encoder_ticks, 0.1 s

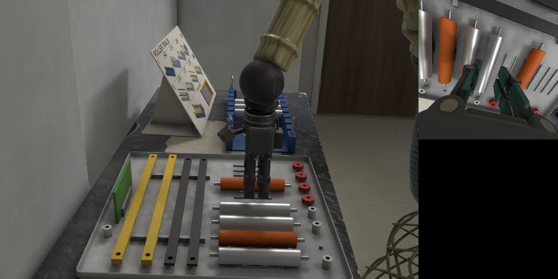R joints 147 -13 33 108 -13 -39 48, 606 136 844, 0 -1 -100, -5 -100 1, 36. Torso joints 479. Base. Camera 720 989 1335, -1 -91 -41, -100 1 1
3720,1898,2423,3276,1897,1606,2593,36,479,0,0,2048

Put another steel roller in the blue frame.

3713,1900,2424,3279,1886,1616,2602,36,479,0,0,2048
